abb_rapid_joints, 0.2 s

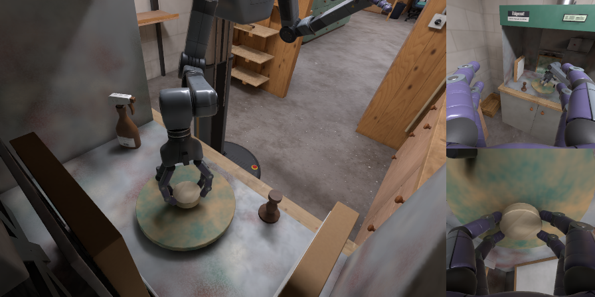R joints -7 11 42 106 16 -91 -99, 398 -667 71, 24 -13 -96, 47 88 0, 68, tips 22 -43 176, 22 44 175, -22 43 175, -22 -44 175. L joints -1 28 5 131 -82 63 -132, 487 41 525, 34 -94 -7, -94 -34 5, 151, tips 22 88 176, 22 -88 176, -22 -88 176, -22 88 176. Torso joints 853. Camera 730 -941 641, -45 58 -68, 75 66 7
T_ROB_R: MoveAbsJ [-7.2,10.8,42.1,105.6,16.2,-91.2,-99.3], vmax, fine, tool0;
T_ROB_R: g_MoveTo 68.2;
T_ROB_R: Set_thumb [22.4,-43.3,175.6];
T_ROB_R: Set_index [22.1,44.1,175.5];
T_ROB_R: Set_middle [-22.1,42.9,175.4];
T_ROB_R: Set_ring [-22.1,-43.5,175.4];
T_ROB_L: MoveAbsJ [-1.2,28.2,4.7,130.9,-82.4,62.9,-132.4], vmax, fine, tool0;
T_ROB_L: g_MoveTo 151.3;
T_ROB_L: Set_thumb [22.1,87.6,175.9];
T_ROB_L: Set_index [22.1,-87.7,175.8];
T_ROB_L: Set_middle [-22.1,-87.7,175.8];
T_ROB_L: Set_ring [-22.1,87.7,175.8];
Set_torso [853.0];

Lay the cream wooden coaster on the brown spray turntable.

T_ROB_R: MoveAbsJ [-7.1,11.0,41.9,104.6,16.3,-90.9,-99.4], vmax, fine, tool0;
T_ROB_R: g_MoveTo 53.8;
T_ROB_R: Set_thumb [22.1,-29.3,173.4];
T_ROB_R: Set_index [22.1,22.9,172.0];
T_ROB_R: Set_middle [-22.1,22.7,171.6];
T_ROB_R: Set_ring [-22.1,-23.1,171.6];
T_ROB_L: MoveAbsJ [-1.3,28.1,4.9,130.9,-82.3,62.9,-132.5], vmax, fine, tool0;
